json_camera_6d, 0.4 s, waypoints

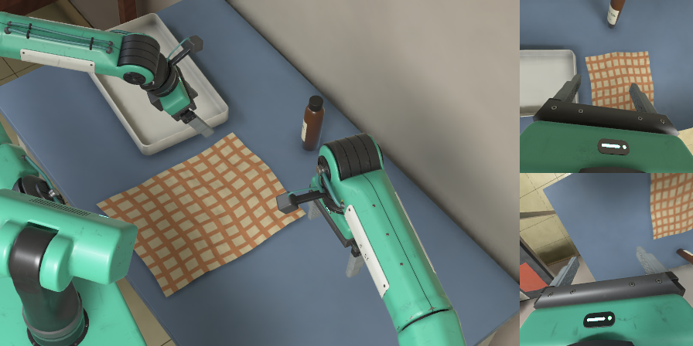R 118 108 1387, -4 59 81, -47 -73 51, 110. L -120 -120 1701, 46 40 79, 34 75 -57, 93. Camera 1503, 4 -59 -81
{"right": {"position": [0.118, 0.108, 1.387], "rotation": [-0.883, 0.353, -0.309, -0.467, -0.725, 0.507], "gripper": 0.110}, "left": {"position": [-0.120, -0.120, 1.701], "rotation": [0.819, -0.535, -0.206, 0.343, 0.746, -0.572], "gripper": 0.093}}

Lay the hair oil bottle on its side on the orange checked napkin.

{"right": {"position": [0.118, 0.108, 1.387], "rotation": [-0.883, 0.353, -0.308, -0.466, -0.726, 0.506], "gripper": 0.110}, "left": {"position": [-0.019, -0.132, 1.769], "rotation": [0.531, -0.589, -0.610, 0.236, 0.794, -0.561], "gripper": 0.086}}
